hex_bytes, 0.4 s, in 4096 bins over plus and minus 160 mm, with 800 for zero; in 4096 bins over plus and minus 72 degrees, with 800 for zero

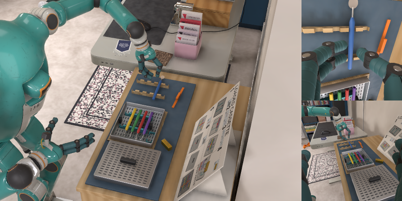R -256 1064 1009, 52 7 85, 85 1 -52, 126, tips 0 -75 146, 12 74 147, -12 74 147. L 11 1278 1548, 32 94 -8, 91 -33 -26, 14, tips 0 16 146, 12 -15 147, -12 -15 146. Base. Camera 2110, 0 68 73, 100 0 0

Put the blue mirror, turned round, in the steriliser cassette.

8008008008008008000008008008008008008008008008007708338EB83E7F37FAE39800800800800800800800800800800800800
